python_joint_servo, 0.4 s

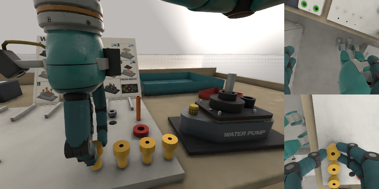R joints 93 45 -73 120 90 -88 110, 348 -50 63, -1 1 -100, 96 -28 -1, 14, tips 0 -16 144, 12 16 146, -12 16 146. L joints 138 85 -83 101 -51 114 -37, 344 275 398, 0 0 -100, 0 -100 0, 126, tips 0 75 145, 12 -74 147, -12 -74 147. Torso joints 473. Base. Head -29 18. Camera 190 -45 188, 83 -45 -31, -48 -88 0
right.servo_j([1.616, 0.785, -1.273, 2.086, 1.573, -1.533, 1.919])
right.gripper.move(0.014)
right.move_thumb(0.000, -0.016, 0.144)
right.move_index(0.012, 0.016, 0.146)
right.move_middle(-0.012, 0.016, 0.146)
left.servo_j([2.407, 1.476, -1.441, 1.756, -0.889, 1.996, -0.643])
left.gripper.move(0.126)
left.move_thumb(0.000, 0.075, 0.145)
left.move_index(0.012, -0.074, 0.147)
left.move_middle(-0.012, -0.074, 0.147)
torso.move(0.473)
base.move(0.000, 0.000, 0.000)
head.move(-0.499, 0.319)

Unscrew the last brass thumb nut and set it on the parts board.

right.servo_j([1.606, 0.782, -1.284, 2.093, 1.549, -1.528, 1.935])
right.gripper.move(0.000)
right.move_thumb(0.000, -0.002, 0.139)
right.move_index(0.012, 0.005, 0.142)
right.move_middle(-0.012, 0.004, 0.141)
head.move(-0.496, 0.317)
